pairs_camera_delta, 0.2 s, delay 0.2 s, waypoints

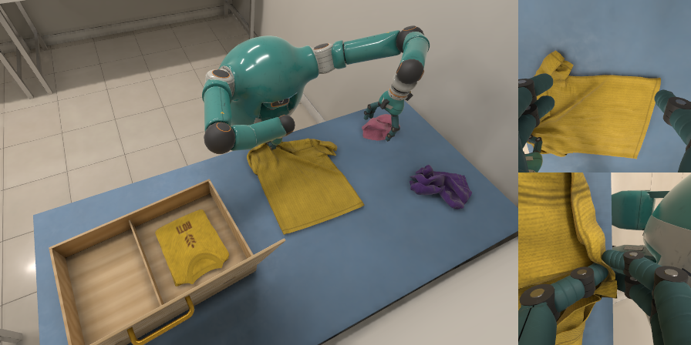R 35 -141 1310, -26 14 96, -36 -93 4, 0, tips 0 -5 142, 12 6 144, -12 7 145. L 434 -169 1081, -7 57 82, 42 76 -49, 97, tips 0 57 146, 12 -56 147, -12 -57 146. Base. Camera 1030, 5 -57 -82

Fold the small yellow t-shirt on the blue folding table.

R: position x=+0 y=+0 z=+0 rotation rx=-0.5 ry=+0.3 rz=-0.2 thumb thumb_x=+0 thumb_y=+21 thumb_z=-12 index index_x=+0 index_y=-17 index_z=-8 middle middle_x=+0 middle_y=-19 middle_z=-9 | L: position x=-43 y=+1 z=+36 rotation rx=+4.7 ry=-1.6 rz=+1.4 grip=-25 thumb thumb_x=+0 thumb_y=-12 thumb_z=+1 index index_x=+0 index_y=+9 index_z=+1 middle middle_x=+0 middle_y=+10 middle_z=+1 | base forward=+0 left=+1 turn_left=+0.0
